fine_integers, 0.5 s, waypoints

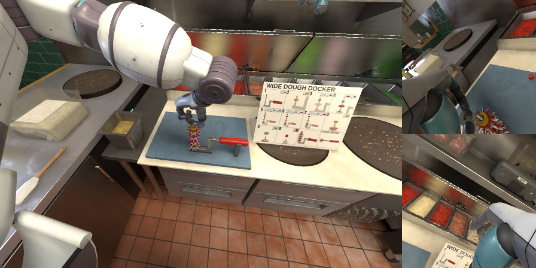R 682 -125 1461, 0 0 -100, 100 0 0, 119, tips 21 -14 152, 30 130 154, 6 130 155. L 542 160 1109, -1 0 -100, -36 -93 1, 12, tips 25 -35 133, 27 -79 135, 9 -55 79. Base. Head 14 48. Camera 155 20 1501, 65 17 -74, 25 -97 0
68190,-12478,146109,-22185,-22192,23,11900,2126,-1356,15191,2995,12956,15361,573,13025,15452,54166,16019,110942,30817,-5803,-83,1169,2459,-3510,13293,2693,-7893,13505,874,-5545,7865,0,0,0,2527,8332

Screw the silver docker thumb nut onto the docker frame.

68211,-12494,146093,-22182,-22189,24,11900,2124,-1353,15192,2996,12954,15362,572,13023,15453,55447,15660,110854,30808,-5808,-51,0,2533,-4334,12976,2839,-6872,13062,874,-5547,7855,6,-10,2,2521,8304
